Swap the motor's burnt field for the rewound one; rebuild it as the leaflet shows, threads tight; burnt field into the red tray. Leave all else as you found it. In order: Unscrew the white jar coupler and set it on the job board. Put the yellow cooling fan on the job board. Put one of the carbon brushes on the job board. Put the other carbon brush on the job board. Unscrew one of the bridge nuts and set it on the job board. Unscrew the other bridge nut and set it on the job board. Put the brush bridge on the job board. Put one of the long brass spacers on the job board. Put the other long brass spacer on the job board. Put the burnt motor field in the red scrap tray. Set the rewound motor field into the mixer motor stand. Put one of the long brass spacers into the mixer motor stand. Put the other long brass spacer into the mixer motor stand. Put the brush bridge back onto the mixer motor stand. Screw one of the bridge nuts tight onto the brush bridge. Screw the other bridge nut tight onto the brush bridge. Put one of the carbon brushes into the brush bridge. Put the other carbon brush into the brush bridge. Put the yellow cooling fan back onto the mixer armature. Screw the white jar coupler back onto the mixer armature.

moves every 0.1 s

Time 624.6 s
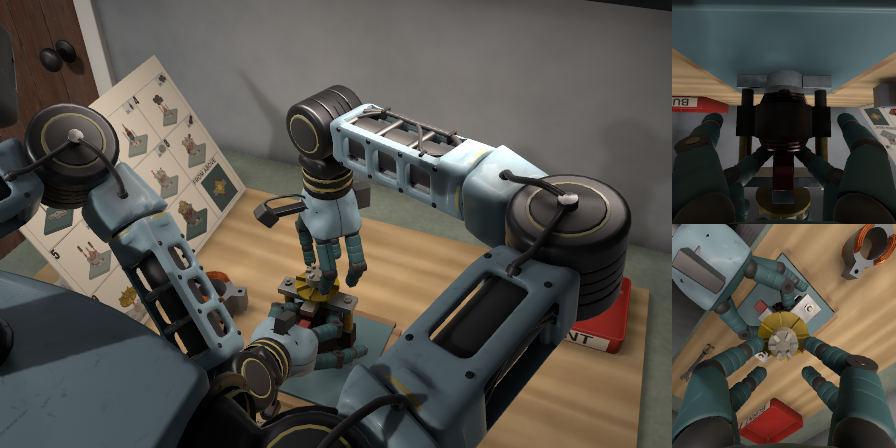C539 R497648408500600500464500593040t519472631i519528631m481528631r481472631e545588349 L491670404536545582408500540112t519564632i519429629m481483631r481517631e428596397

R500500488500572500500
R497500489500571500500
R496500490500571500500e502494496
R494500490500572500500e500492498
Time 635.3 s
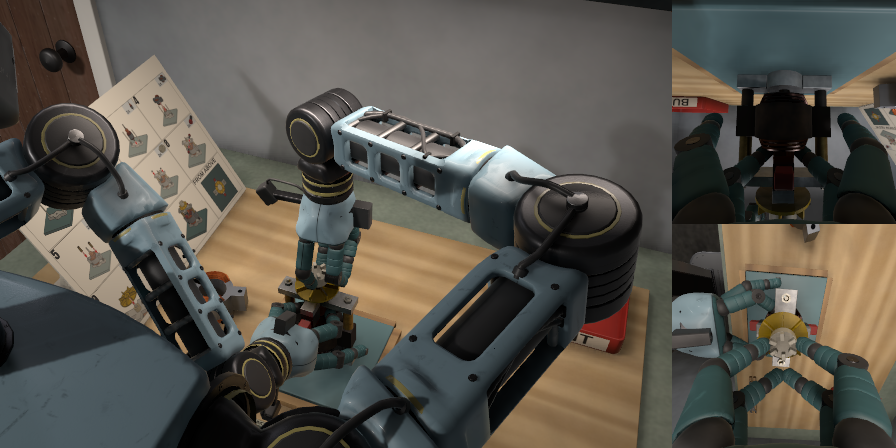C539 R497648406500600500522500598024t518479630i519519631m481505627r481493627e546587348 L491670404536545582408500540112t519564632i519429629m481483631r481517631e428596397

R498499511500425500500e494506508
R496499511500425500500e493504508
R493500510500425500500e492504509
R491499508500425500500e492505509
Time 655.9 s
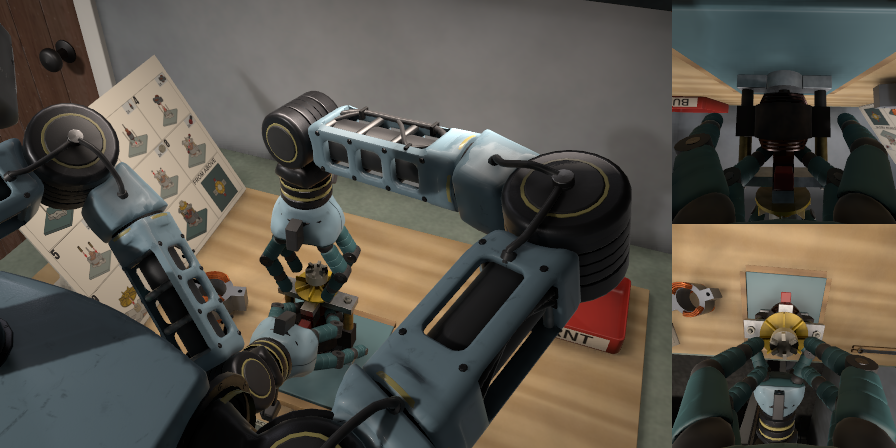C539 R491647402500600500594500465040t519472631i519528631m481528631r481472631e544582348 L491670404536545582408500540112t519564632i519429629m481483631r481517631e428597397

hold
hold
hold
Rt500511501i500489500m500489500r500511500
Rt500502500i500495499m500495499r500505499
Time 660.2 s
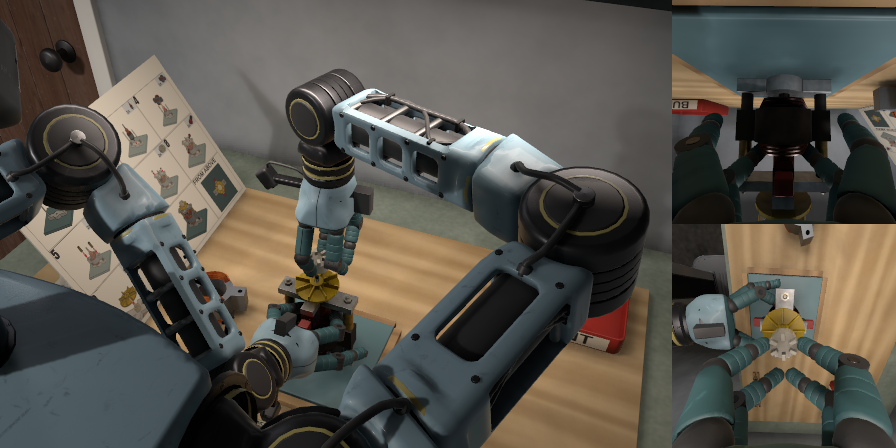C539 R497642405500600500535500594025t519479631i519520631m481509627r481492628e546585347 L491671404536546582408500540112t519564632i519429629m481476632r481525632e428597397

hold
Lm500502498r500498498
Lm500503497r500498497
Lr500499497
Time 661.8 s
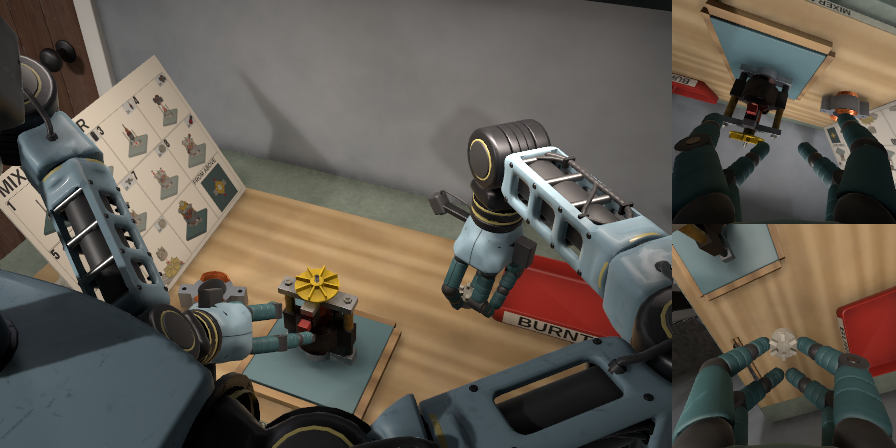C539 R547654396499600500572501569025t519479631i519520631m481509627r481493628e561592322 L469655392530567568405525517112t519564632i519429629m481476631r481524631e412587405

R564540488500517499500 L427480521456463482500
R565540487500517499500 L428480526457459485500
R565540487500517499500 L430481530458456489500
R566540487500517499500e501512500 L433481535460453493500
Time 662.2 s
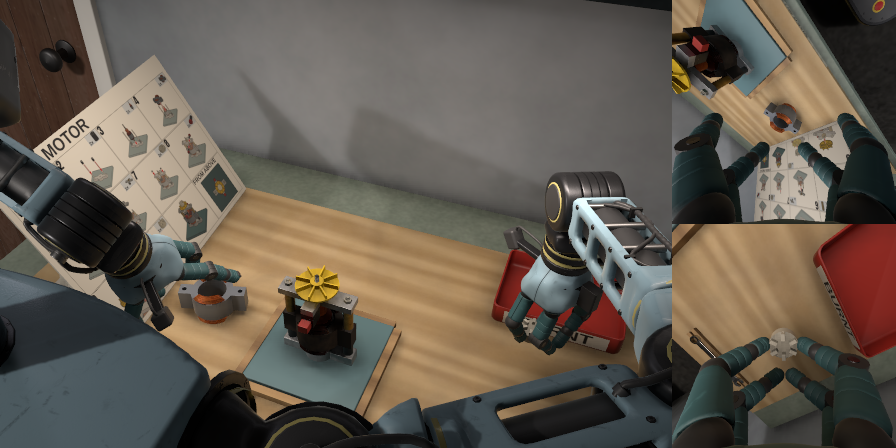C539 R569667392498600499585502553025t519479631i519520631m481509627r481493628e562598317 L445649401517591539416534457112t519564632i519429629m481476631r481524631e371589410

R566540487500517499500e499511508 L435481540462451498500
R558540489500515499500 L441482541465453501500
R545541492501512499500 L449485537470458504500
R529537495501508498500 L462489527479469504500
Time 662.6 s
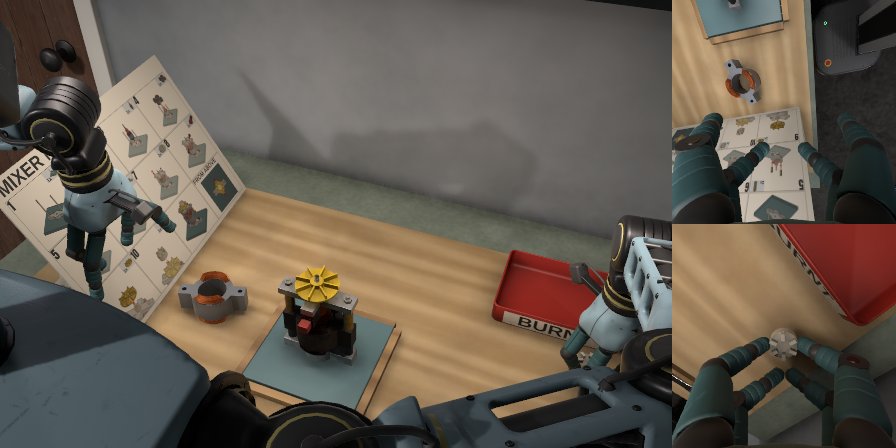C539 R586680389498600499592502540025t519479631i519520631m481509627r481493628e562602320 L428644412505599510446511416112t519564632i519429629m481476631r481524631e349591402

R514529497 L477493515488482503500
R505519498 L489497506495492502500
hold
R499503499
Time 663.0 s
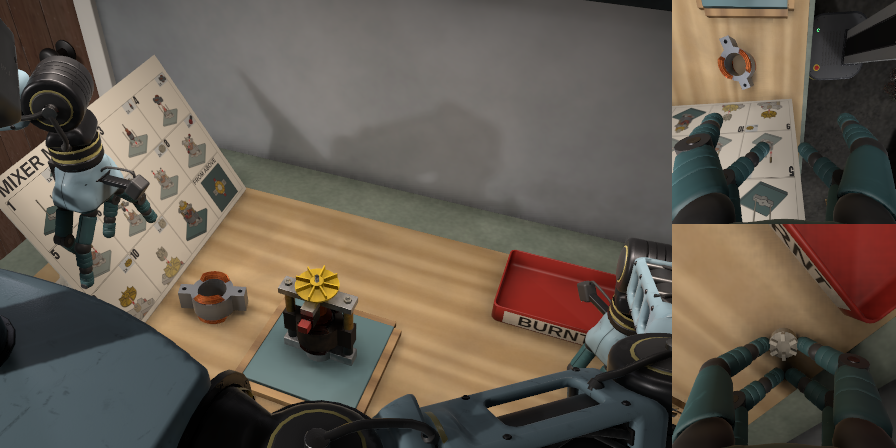C539 R590688388499600500593501536025t519479631i519520631m481509627r481493628e561605323 L422643416501600499460500408112t519564632i519429629m481476631r481524631e347592401

hold
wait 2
Rt500504499i500494499
R499500500500499500500t500499500i500501500
Rt500498500i500502500m500502500r500498500
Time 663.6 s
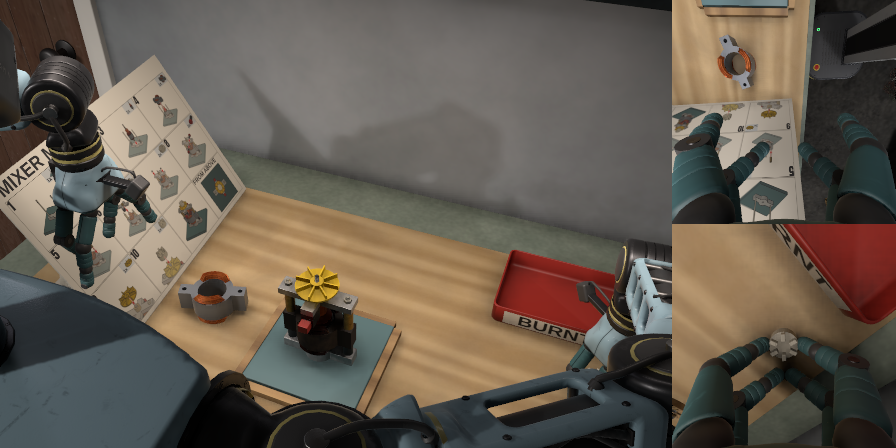C539 R590688388499600500593500537026t519479631i519521631m481509627r481493628e561605323 L422643416501600499460500408112t519564632i519429629m481476631r481524631e347592401

R499498499500500500500t500496500i500504500m500505500r500495500
R499488499t500490500i500510500m500515502r500483502
R498475499t500485500i500515500m500522503r500476503
R493461499t500490500i500511500m500520503r500478503
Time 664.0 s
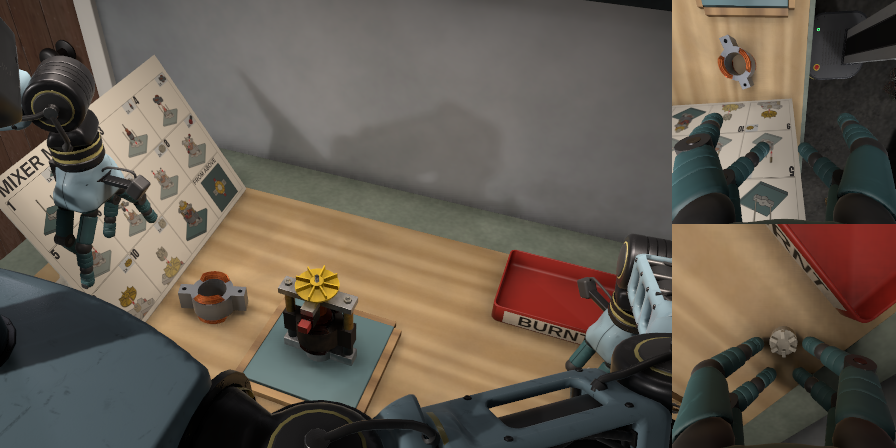C539 R590685389499600500593500537045t519469631i519530631m481521629r481479629e561604321 L423643416501600499460500408112t519564632i519429629m481476631r481524631e347592401

R485453498m500514502
R473448497m500508501r500492501
R462445497r500496500e503480482
R455444497
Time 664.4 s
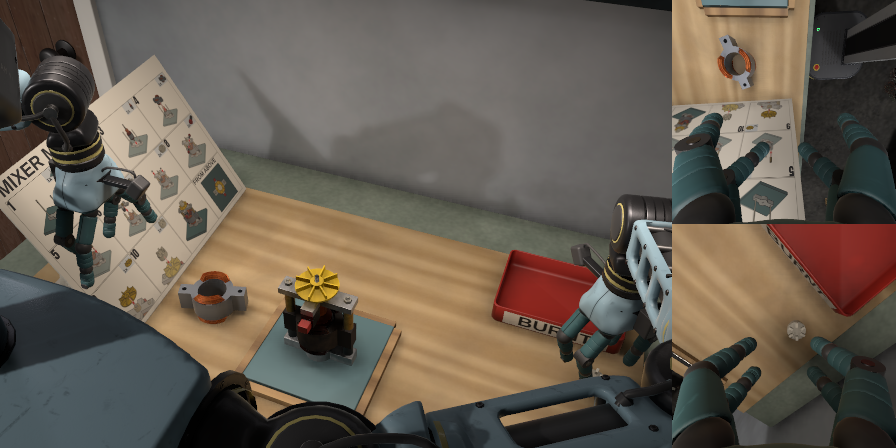C539 R583668388500600501593500537055t519464631i519535631m481535631r481465631e563598315 L422643416501600499460500408112t519564632i519429629m481476631r481524631e347592401

R452444496
R451445496m500501500
R452446496
R456451497499500500500
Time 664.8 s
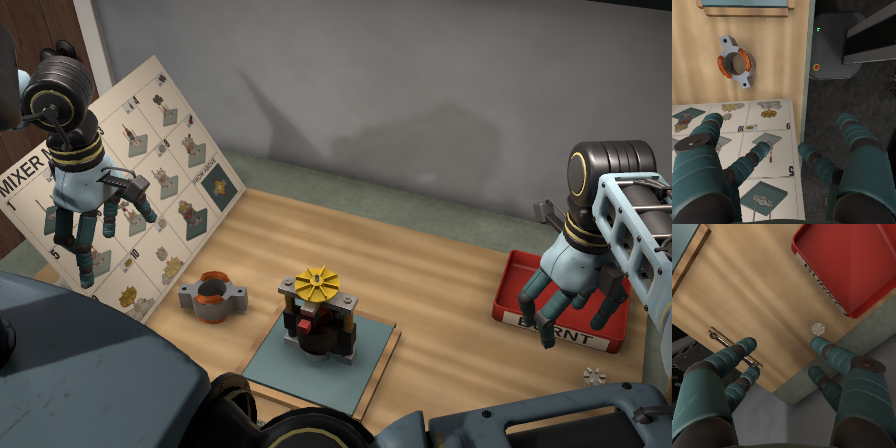C539 R569652388500600501593500537055t519464631i519536631m481535631r481464631e563594310 L422643416501600499460500408112t519564632i519429629m481476631r481524631e347592401

R463459497
R475473497
hold
hold
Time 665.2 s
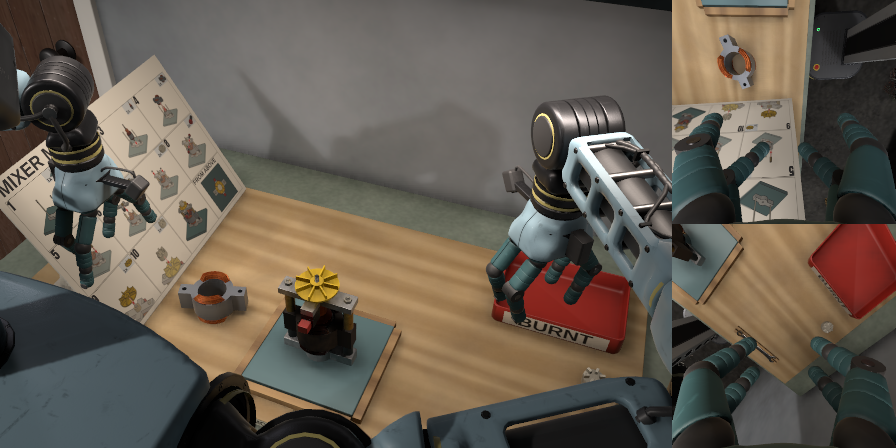C539 R557639387501600500593499537055t519464631i519536631m481536631r481464631e563591310 L422643416501600499460500408112t519564632i519429629m481476631r481524631e347592401

hold
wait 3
R499499499
hold
R499498499
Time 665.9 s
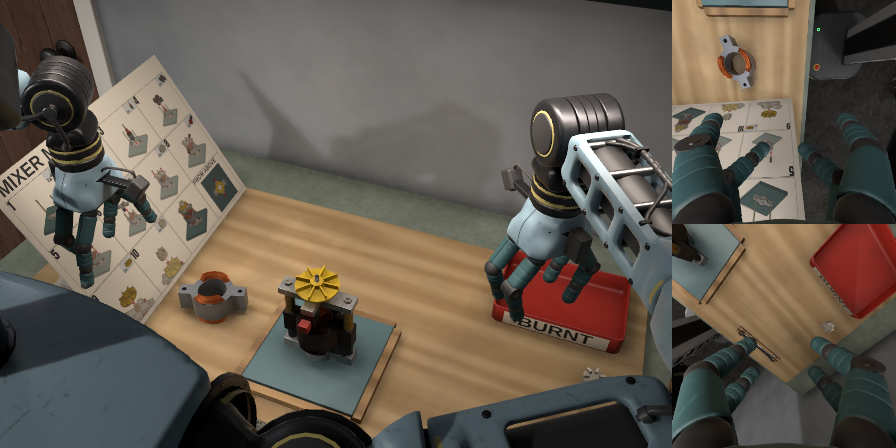C539 R557639387500600500593500537055t519464631i519536631m481536631r481464631e563591310 L422643416501600499460500408112t519564632i519429629m481476631r481524631e347592401

hold
hold
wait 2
R499501502501499499500
R497503510503496497500e499497506
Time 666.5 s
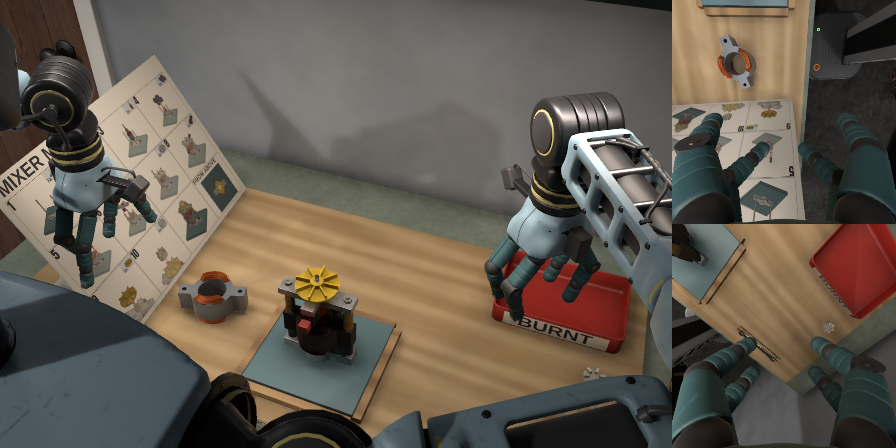C539 R557639387500600500593500537055t519464631i519536631m481536631r481464631e563591311 L422643416501600499460500408112t519564632i519429629m481476631r481524631e347592401

R494506523506490494500e497493515
R489510539510484491500
R482513554514476488500
R472515568519468485500e490496537
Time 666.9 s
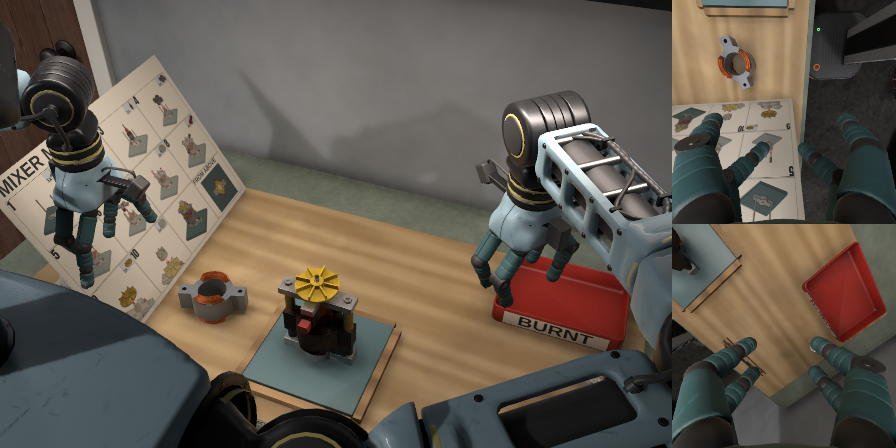C539 R555642398508599510585488551055t519464631i519536631m481536631r481464631e562589317 L422643416501600499460500408112t519564632i519429629m481476631r481524631e347592401

R458515580523459481500e486496543
R438515588526450479500e480496550
R415514591529440477500e474499555
R400504585534434477500e475502547
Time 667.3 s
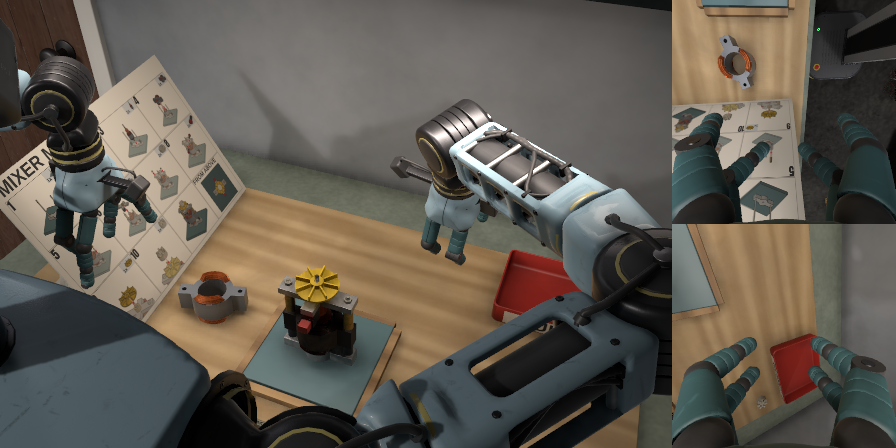C539 R541647424517591538551459576056t519464631i519536631m481536631r481464631e556588334 L422643416501600499460500408112t519564632i519429629m481476631r481524631e347592401

R402483570542433479500e485505527
R411455549550434481500e498506505
R417429527556432479500e506508493
R412414505561428470500e506505492
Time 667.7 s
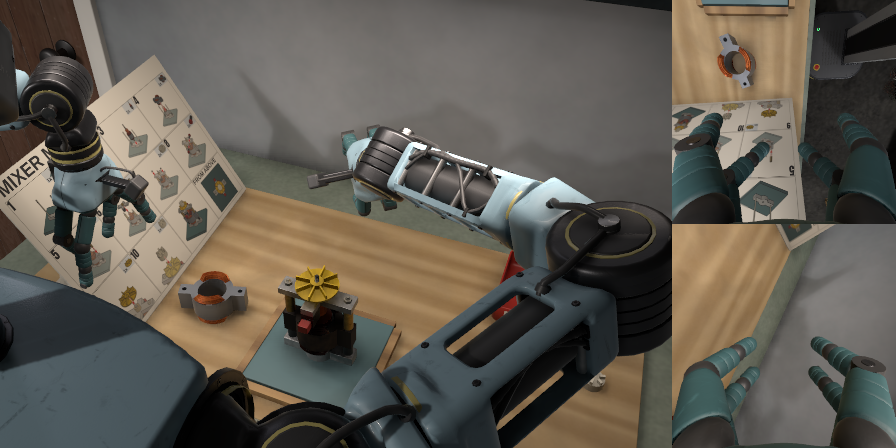C539 R506635450485554583472417549056t519464631i519536631m481536631r481464631e552589339 L422643416501600499460500408112t519564632i519429629m481476631r481524631e347592401

R400414482564424460500
R393431459566422450500
R397459437565422445500e493500511
R414490422563423442500e491499513
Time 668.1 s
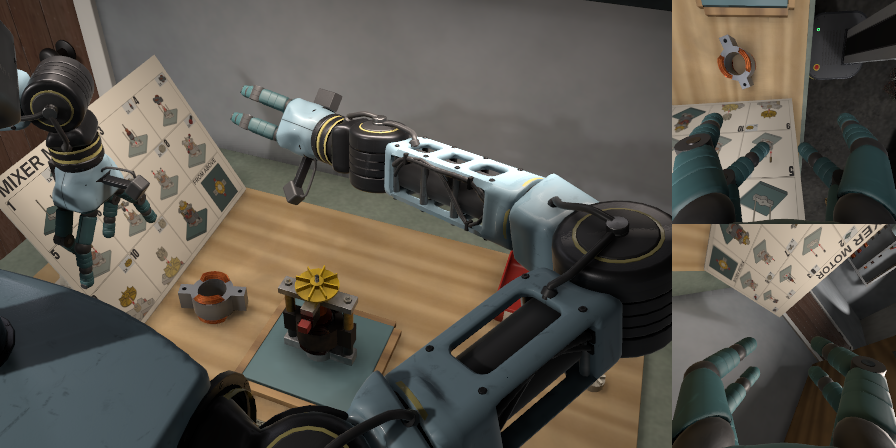C539 R471610441429517568434448445056t519464631i519536631m481536631r481464631e552588340 L422643416501600499460500408112t519564632i519429629m481476631r481524631e347592401

R440520415558424441500e490499514
R471542419552427441500e490498513
R501555432545431441500e489499514
R526558449539437443500e489497513
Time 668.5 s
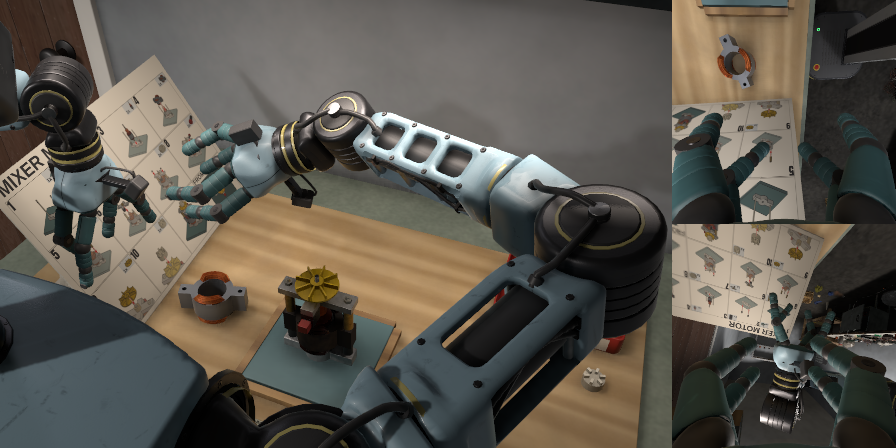C539 R456620413414548515499529404056t519464631i519536631m481536631r481464631e549587344 L422643416501600499460500408112t519564632i519429629m481476631r481524631e347592401

R544553466532444445500e489496512
R556543481525451447500e490497511
R561530492519458451500e490495510
R560518500514466456500e490496510
